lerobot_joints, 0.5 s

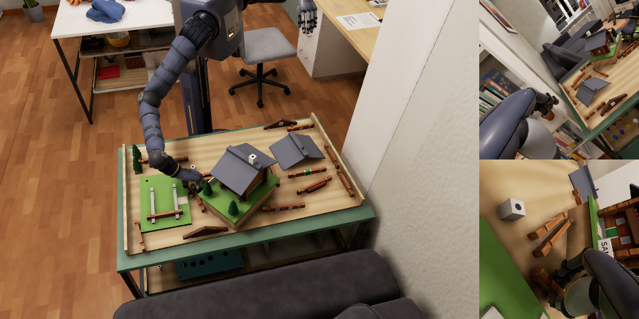R joints -33 35 52 80 88 -72 -113, 252 -633 32, 30 -27 -91, 67 74 0, 10, tips 15 33 125, 24 58 126, 6 59 125, -10 40 66, -22 39 60. L joints 30 66 -6 135 99 -71 -6, 389 190 379, 13 -22 -97, -48 84 -26, 96, tips 15 12 123, 21 -106 124, 4 -106 125, -13 -107 122, -28 -104 102. Torso joints 719. Base. Camera 761 -1304 1144, -28 61 -74, 91 42 -1
{"right_j1.pos": -33.0, "right_j2.pos": 35.1, "right_j3.pos": 52.3, "right_j4.pos": 79.6, "right_j5.pos": 88.4, "right_j6.pos": -71.6, "right_j7.pos": -112.8, "right_grip.pos": 10, "right_thumb_x.pos": 14.9, "right_thumb_y.pos": 33.2, "right_thumb_z.pos": 124.9, "right_index_x.pos": 24.4, "right_index_y.pos": 57.9, "right_index_z.pos": 126.1, "right_middle_x.pos": 6.1, "right_middle_y.pos": 58.7, "right_middle_z.pos": 125.4, "right_ring_x.pos": -9.6, "right_ring_y.pos": 40.4, "right_ring_z.pos": 65.7, "right_little_x.pos": -21.6, "right_little_y.pos": 39.1, "right_little_z.pos": 59.7, "left_j1.pos": 30.2, "left_j2.pos": 65.7, "left_j3.pos": -6.0, "left_j4.pos": 134.8, "left_j5.pos": 98.6, "left_j6.pos": -71.4, "left_j7.pos": -6.3, "left_grip.pos": 100, "left_thumb_x.pos": 15.1, "left_thumb_y.pos": 12.0, "left_thumb_z.pos": 123.1, "left_index_x.pos": 21.1, "left_index_y.pos": -105.7, "left_index_z.pos": 124.2, "left_middle_x.pos": 4.0, "left_middle_y.pos": -106.2, "left_middle_z.pos": 125.3, "left_ring_x.pos": -12.5, "left_ring_y.pos": -106.9, "left_ring_z.pos": 121.5, "left_little_x.pos": -28.1, "left_little_y.pos": -104.4, "left_little_z.pos": 102.2, "t1.pos": 719.0, "forward.pos": 0.0, "left.pos": 0.0, "turn_left.pos": 0.0}

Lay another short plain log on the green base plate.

{"right_j1.pos": -34.7, "right_j2.pos": 35.1, "right_j3.pos": 54.4, "right_j4.pos": 83.0, "right_j5.pos": 88.4, "right_j6.pos": -72.2, "right_j7.pos": -109.5, "right_grip.pos": 0, "right_thumb_x.pos": 16.8, "right_thumb_y.pos": 50.5, "right_thumb_z.pos": 118.3, "right_index_x.pos": 22.0, "right_index_y.pos": 48.5, "right_index_z.pos": 122.5, "right_middle_x.pos": 6.1, "right_middle_y.pos": 52.5, "right_middle_z.pos": 122.1, "right_ring_x.pos": -9.6, "right_ring_y.pos": 40.4, "right_ring_z.pos": 62.7, "right_little_x.pos": -20.6, "right_little_y.pos": 39.1, "right_little_z.pos": 56.7, "left_j1.pos": 30.1, "left_j2.pos": 65.8, "left_j3.pos": -5.9, "left_j4.pos": 134.8, "left_j5.pos": 98.6, "left_j6.pos": -71.4, "left_j7.pos": -6.3, "left_grip.pos": 100, "left_thumb_x.pos": 15.0, "left_thumb_y.pos": 12.0, "left_thumb_z.pos": 123.1, "left_index_x.pos": 21.1, "left_index_y.pos": -105.6, "left_index_z.pos": 124.2, "left_middle_x.pos": 4.0, "left_middle_y.pos": -106.2, "left_middle_z.pos": 125.3, "left_ring_x.pos": -12.6, "left_ring_y.pos": -106.9, "left_ring_z.pos": 121.5, "left_little_x.pos": -28.2, "left_little_y.pos": -104.4, "left_little_z.pos": 102.2, "t1.pos": 719.0, "forward.pos": 0.0, "left.pos": 0.0, "turn_left.pos": 0.0}
